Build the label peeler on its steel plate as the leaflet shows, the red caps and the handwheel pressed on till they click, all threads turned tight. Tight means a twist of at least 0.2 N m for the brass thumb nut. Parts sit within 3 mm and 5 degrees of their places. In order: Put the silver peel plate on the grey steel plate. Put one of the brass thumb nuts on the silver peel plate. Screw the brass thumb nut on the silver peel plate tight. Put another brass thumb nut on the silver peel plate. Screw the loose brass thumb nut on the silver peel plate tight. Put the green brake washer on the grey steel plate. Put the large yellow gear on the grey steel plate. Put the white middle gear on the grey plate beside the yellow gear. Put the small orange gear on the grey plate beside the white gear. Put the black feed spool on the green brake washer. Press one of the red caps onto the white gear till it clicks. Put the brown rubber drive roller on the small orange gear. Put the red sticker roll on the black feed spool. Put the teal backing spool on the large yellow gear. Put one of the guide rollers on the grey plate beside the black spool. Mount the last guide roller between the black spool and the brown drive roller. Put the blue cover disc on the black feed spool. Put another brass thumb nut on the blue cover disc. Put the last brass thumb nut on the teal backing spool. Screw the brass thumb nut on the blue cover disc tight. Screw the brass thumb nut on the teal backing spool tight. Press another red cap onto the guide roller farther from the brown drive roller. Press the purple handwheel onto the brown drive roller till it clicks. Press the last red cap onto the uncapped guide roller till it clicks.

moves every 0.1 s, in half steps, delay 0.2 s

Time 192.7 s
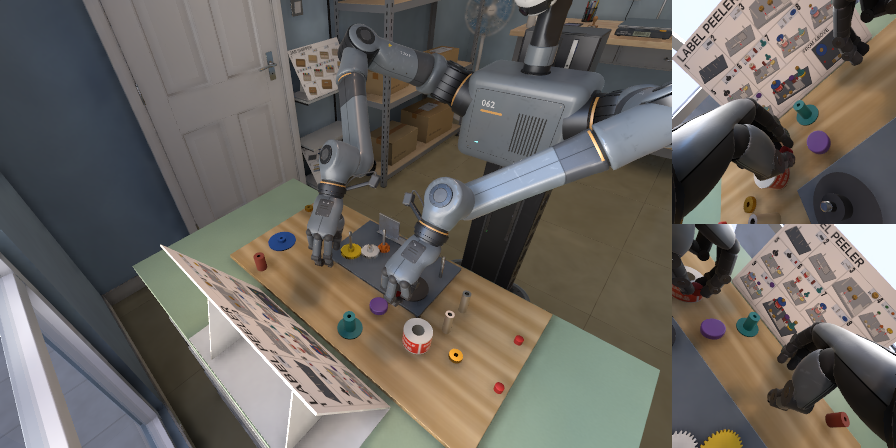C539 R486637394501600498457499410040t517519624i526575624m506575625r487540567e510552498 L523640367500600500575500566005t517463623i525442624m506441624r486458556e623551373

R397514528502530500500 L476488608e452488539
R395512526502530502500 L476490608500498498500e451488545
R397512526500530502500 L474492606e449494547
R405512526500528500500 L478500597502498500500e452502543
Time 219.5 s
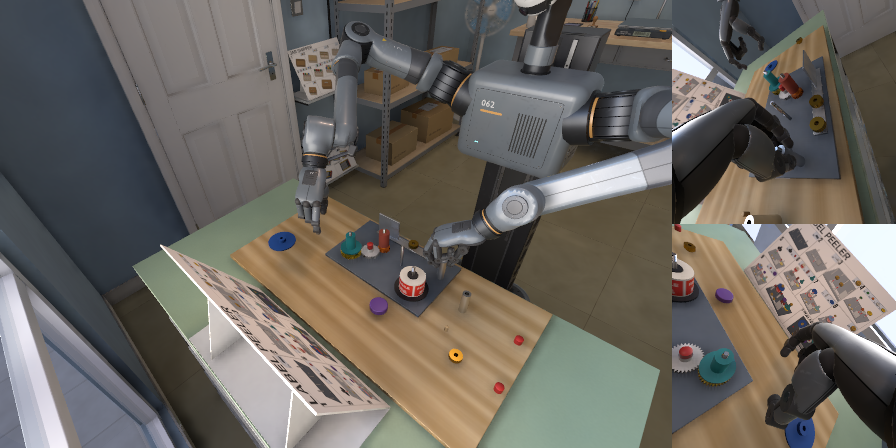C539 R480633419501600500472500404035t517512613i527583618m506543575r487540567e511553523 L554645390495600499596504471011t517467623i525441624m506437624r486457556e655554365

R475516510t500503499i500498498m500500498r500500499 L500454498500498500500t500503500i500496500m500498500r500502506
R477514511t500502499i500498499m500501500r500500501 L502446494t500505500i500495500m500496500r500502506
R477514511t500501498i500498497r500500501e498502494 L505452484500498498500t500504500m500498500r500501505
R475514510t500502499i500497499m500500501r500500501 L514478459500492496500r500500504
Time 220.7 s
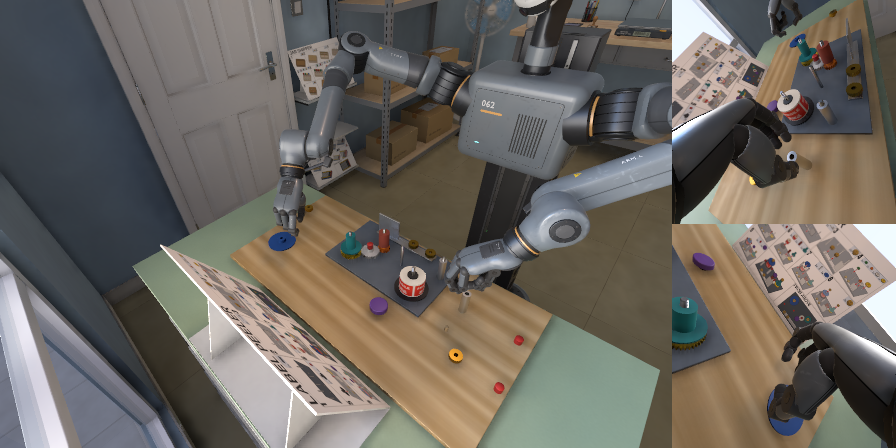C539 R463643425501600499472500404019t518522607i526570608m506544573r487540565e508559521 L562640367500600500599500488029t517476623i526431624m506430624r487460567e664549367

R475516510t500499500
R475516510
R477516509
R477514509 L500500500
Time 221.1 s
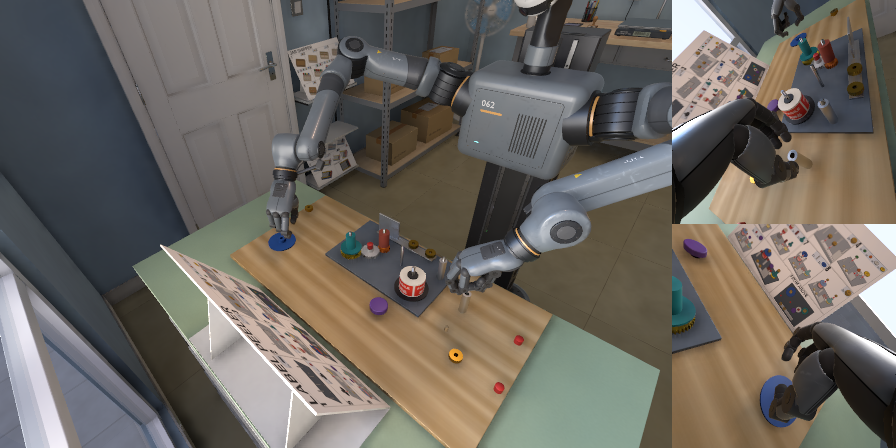C539 R458647428501600499472500404021t517521607i526572609m506544575r487540567e507562520 L562640367500600501599500489029t517476623i526431624m506430624r487460567e664550367

R477514509
R477516509
R477518509
R480518507
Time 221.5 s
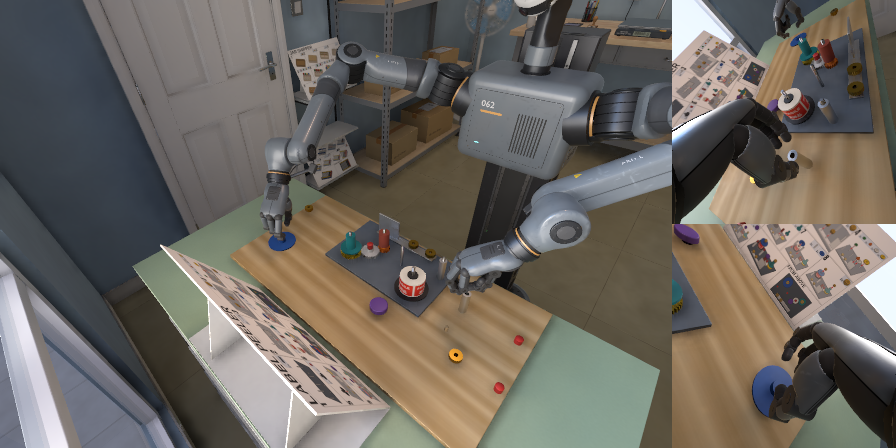C539 R453650429501600499472500404021t517521607i526572609m506544575r487540567e506565519 L562640367500600500599500489029t517476623i526431624m506430624r487460567e664550367

R486516507
R492510504
hold
hold
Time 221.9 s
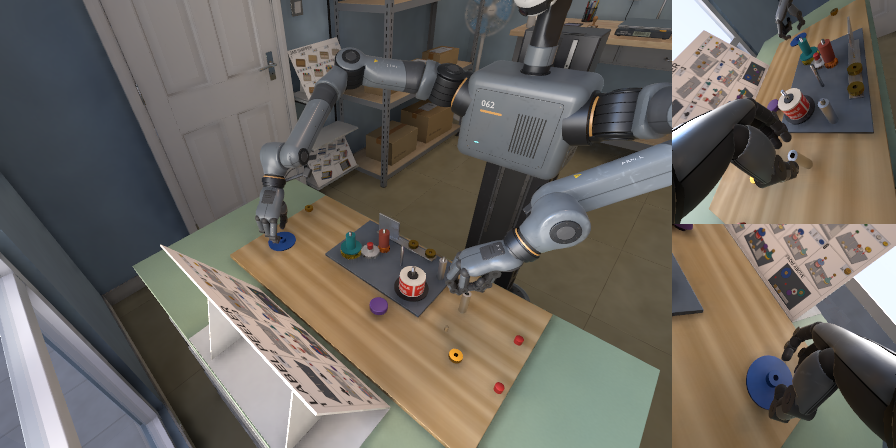C539 R449654431502600499472500404021t517521607i526572609m506544575r487540567e505569518 L562640367500600500599500489029t517476623i526431624m506430624r487460567e664550367

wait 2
L500510500
L500522500e496512492
L500526500e495518490
L500524500t500498500i500501500m500502500e498518492
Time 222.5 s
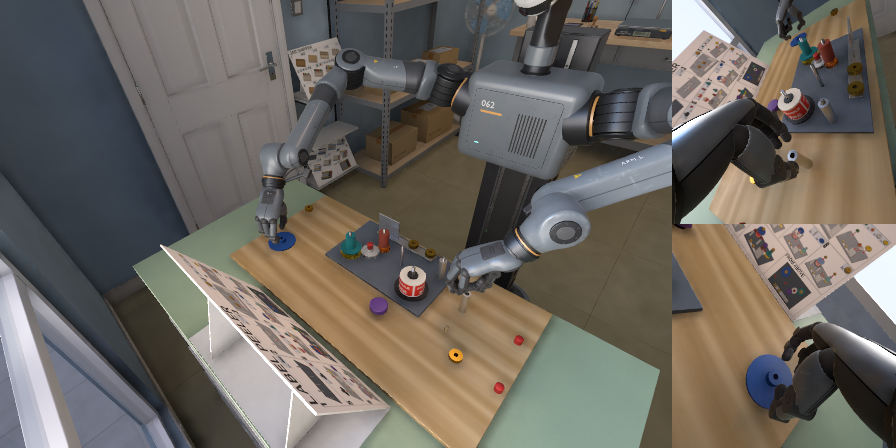C539 R449654431501600499472500404021t517521607i526572609m506544575r487540567e505569517 L562641367500600500599500489029t517476623i526431624m506430624r487460567e663550367

L500522500t500492500i499507500m500508500
L500516502t500489500i499510500m500512500
Lt500490500i499510500
L502502500t501492498i500503499m500504498r500500499
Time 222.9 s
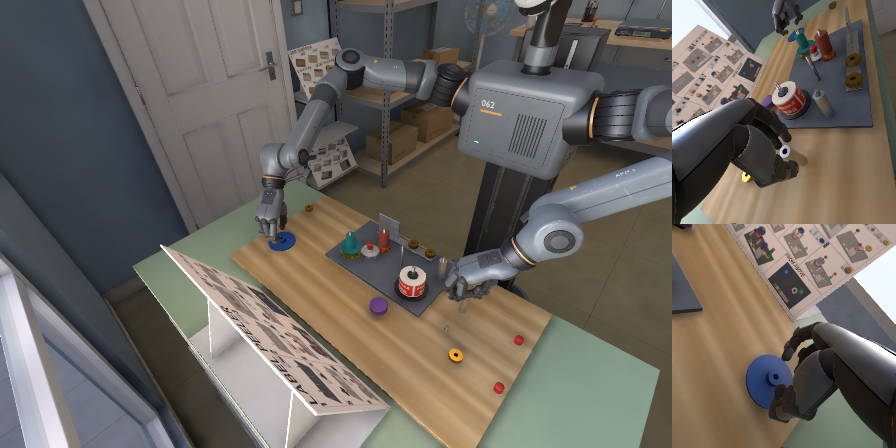C539 R449654431501600499472500404021t517521607i526572609m506544575r487540567e505569517 L561646367500600501599500489025t517474623i525432624m506433624r487460567e662553366

Lt503479492i499508497m500509495r500500497
Lt505466483i499515493m500515491
Lt504467483i499517493m500516491r500500497
L500496500i499518492m500517491r500500497
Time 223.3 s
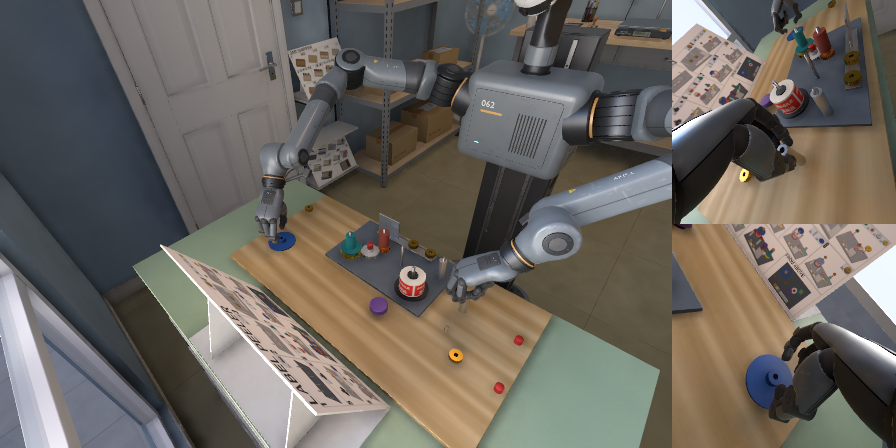C539 R449654431501600499472500404021t517521607i526572609m506544575r487540567e505569517 L562648367500600500599500489009t517465623i525439624m506440624r487460566e662554365

L500480502t503468483i498520492m500519490r500500497
L498460504t503469484i498519492r500500497
L493452510t503470485m500518491r500500497
L481452523t503472486i499517493m500517491
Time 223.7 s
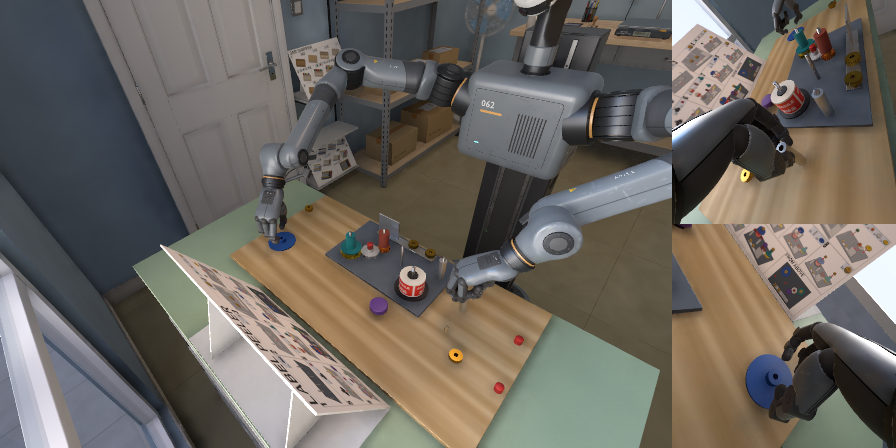C539 R449654431501600499472500404021t517521607i526572609m506544575r487540567e505569518 L561646367500600500599500489006t518462622i525439624m506440624r487460562e663553366

L461454544t503474488i499516494m500516492r500499497e470474508
L442458566t502475488m500515492
L434460576t502476489i499515494
L434460576t502477490m500514493r500499499
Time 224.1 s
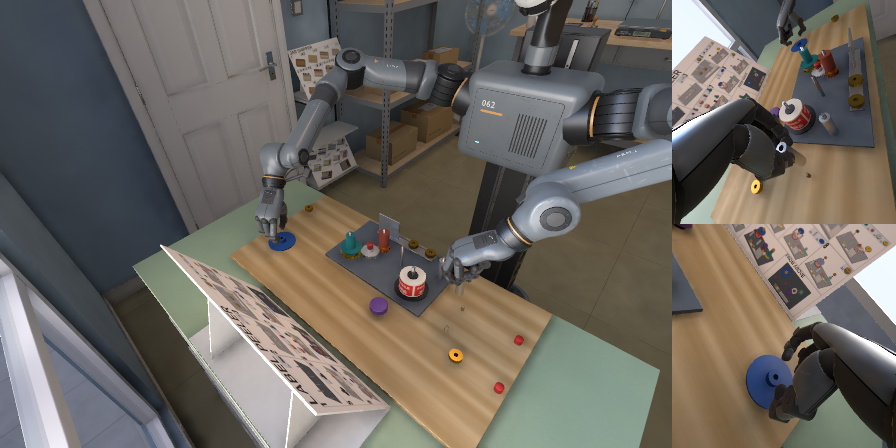C539 R449653431501600499472500404021t517521607i526572609m506544575r487540567e505569517 L557636372500600501599500489006t517462622i525439624m506440624r487460559e662549367

L434458576t502478490e435472516
L438460574i499514495r500498499e433472522
L442472568e439480522
Re502494498 L451488557
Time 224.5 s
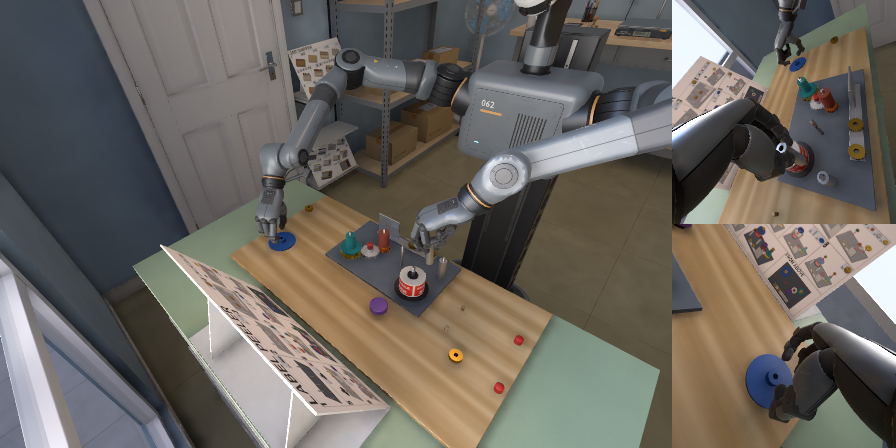C539 R449654431501600499472500404021t517521607i526572609m506544575r487540567e505569517 L543627388500600500599500489006t517463622i525439624m506440624r487458557e648544370

L470506536
L487522515
L498518502
L500506500
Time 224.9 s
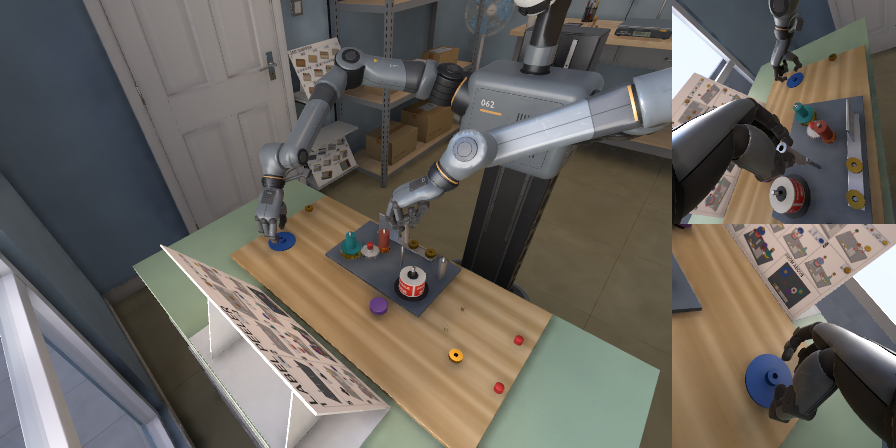C539 R449654431501600499472499404021t517521607i526572609m506544575r487540567e505568517 L532624400500600500599500489006t517463622i525439624m506440624r486457556e636541373

hold
hold
R500514500 L502502498500500506500
R502526498 L506504498501500510500
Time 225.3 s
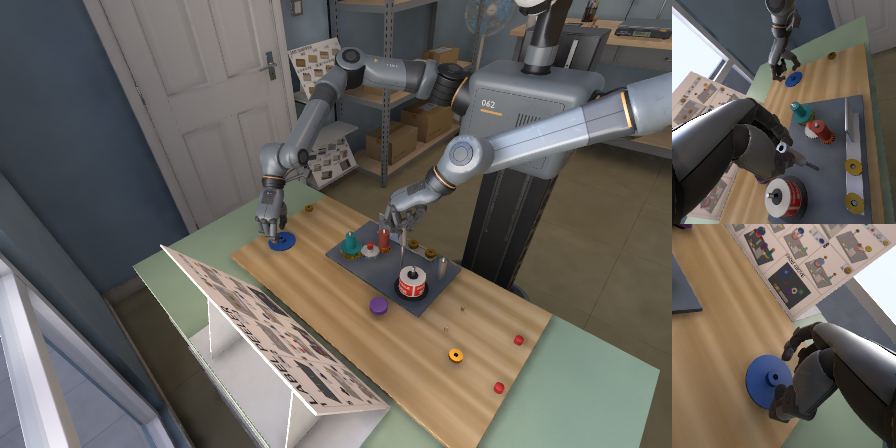C539 R449654431501600499472500404021t517521607i526572609m506544575r487540567e505568517 L532626401500600500599500489006t517463622i525439624m506440624r486457556e635542373

R502528498500500502500 L506506498501500510500
R500524500t500502500i500497500 L504504500503500510500
R500516502500502500500t500505500i499495500 L502502502
L502502502
